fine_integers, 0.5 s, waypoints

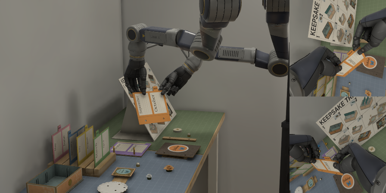R 510 -97 221, 5 82 -57, 83 -35 -44, 0, tips 15 37 125, 24 52 125, 6 52 125, -10 40 66, -22 39 60. L 543 -14 236, -41 20 -89, -78 42 46, 0, tips 15 -40 124, 20 -54 125, 4 -52 125, -13 -49 122, -28 -51 109. Base. Camera -597 1442 678, 60 -77 -24, -79 -61 -2
50986,-9738,22084,-19881,-10253,-6007,0,1498,3748,12458,2401,5178,12546,624,5220,12537,-973,4016,6573,-2153,3881,5989,54297,-1391,23586,14514,-24252,-5740,0,1534,-4004,12393,2002,-5359,12496,439,-5176,12469,-1253,-4915,12181,-2786,-5056,10941,0,0,0

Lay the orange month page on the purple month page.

50969,-9637,22022,-19900,-10100,-5979,59,1698,5848,11658,2201,4578,12246,524,4220,12037,-968,4013,6044,-1996,3885,5463,55311,-1652,25598,14651,-24220,-5648,1061,1551,-3472,12411,2001,-6121,12509,438,-6005,12466,-1252,-5975,12073,-2781,-6217,10935,-14,3,1
